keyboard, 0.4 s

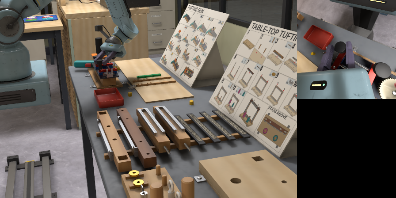R -209 364 1503, -56 45 -69, -78 -1 62, 33. Base. Camera 1218, -1 33 94, 100 4 0

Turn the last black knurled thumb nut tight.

> a6 r5 s9 i21 q30 l8
